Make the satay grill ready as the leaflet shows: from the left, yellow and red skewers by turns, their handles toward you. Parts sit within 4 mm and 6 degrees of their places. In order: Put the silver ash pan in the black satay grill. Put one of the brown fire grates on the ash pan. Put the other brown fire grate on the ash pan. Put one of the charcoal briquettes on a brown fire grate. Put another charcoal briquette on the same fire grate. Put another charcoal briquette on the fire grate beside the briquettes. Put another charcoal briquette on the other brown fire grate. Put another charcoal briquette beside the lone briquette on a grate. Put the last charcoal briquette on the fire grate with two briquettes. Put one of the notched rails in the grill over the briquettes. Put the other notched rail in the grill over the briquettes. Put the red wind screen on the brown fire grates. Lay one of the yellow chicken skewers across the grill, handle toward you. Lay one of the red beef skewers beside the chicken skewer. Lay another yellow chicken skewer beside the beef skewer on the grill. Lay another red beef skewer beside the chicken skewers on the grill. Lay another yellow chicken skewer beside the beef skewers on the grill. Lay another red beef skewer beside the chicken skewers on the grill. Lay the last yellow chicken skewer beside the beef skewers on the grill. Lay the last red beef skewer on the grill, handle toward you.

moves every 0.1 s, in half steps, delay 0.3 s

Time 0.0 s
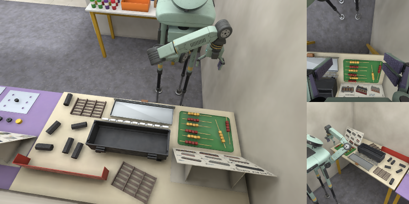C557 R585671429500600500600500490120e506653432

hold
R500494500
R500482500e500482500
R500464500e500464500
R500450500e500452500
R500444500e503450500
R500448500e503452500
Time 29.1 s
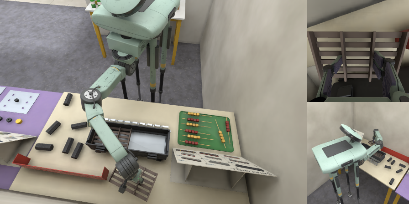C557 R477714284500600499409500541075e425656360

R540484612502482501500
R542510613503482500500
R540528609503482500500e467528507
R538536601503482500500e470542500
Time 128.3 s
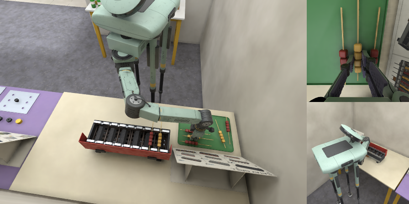C557 R567740345500600500484500401018e479666354

R488410499500494500500
R472398496500484500500
R455396493502474501500
R433406489502462501500
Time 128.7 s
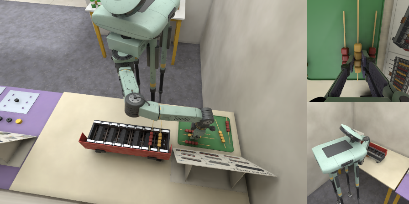C557 R567731345500600500485500401017e477660355

R413430485502452501500
R397450483502442501500
R389472483502438501500
R387488483502436501500
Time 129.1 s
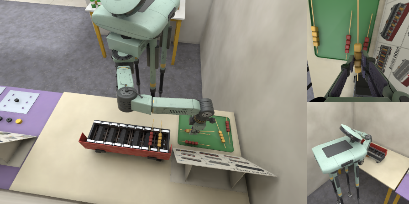C557 R556711343500600499507499400017e463652355

R383496481502434501500
R385496482502436501500
R385496482500436503500
R385498482500436503500
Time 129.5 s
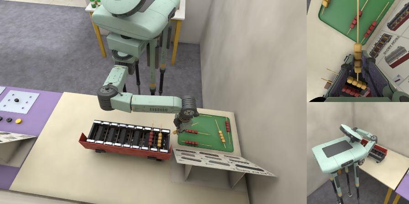C557 R533705340501600500550499413017e441652356

R382498482502434501500
R391498484502440501500
R405500485500448500500
R426512488500456500500e443500534
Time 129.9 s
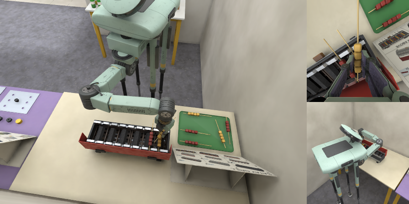C557 R509704336500600500584500445017e420657362

R442532490502466501500e454498530
R459542494500478503500
R481544495500488500500
R494536498
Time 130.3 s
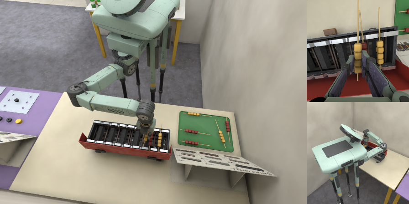C557 R490706333501600500598499479017e407659369

hold
hold
hold
R500500500500500500515
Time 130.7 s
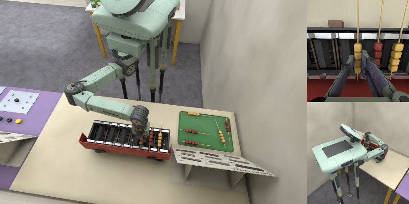C557 R486714332500600500599500486017e404663369

R500500500500500500508
hold
hold
R500496500
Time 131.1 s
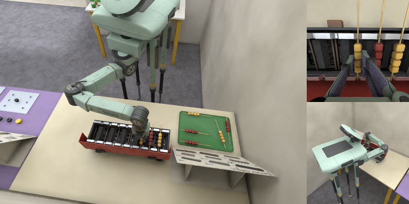C557 R486714332500600500599500486023e404663369

R500476500
R502452501500502500500
R510422503500506500500
R524406506499514502500
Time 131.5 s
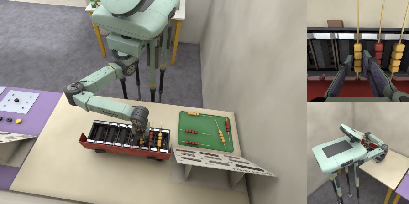C557 R486712332500600500599500486025e404662370

R550418514500528500500
R577442522500544500500
R596486526502556501500
R602524526500560500500
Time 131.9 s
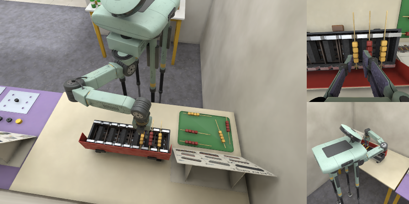C557 R491695334500600500597500476026e410652369

R603550527500560500500e576496468
R600558527500558500500e576524460
R602564528500560497500e579530463
R602566528500560497500
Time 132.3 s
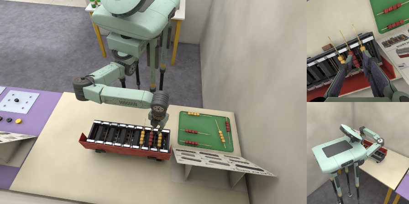C557 R512697339499600500579501438026e426646363

R602566528498560499500
R605564528498560499500
R605566528498562499500
R602566528500562497500
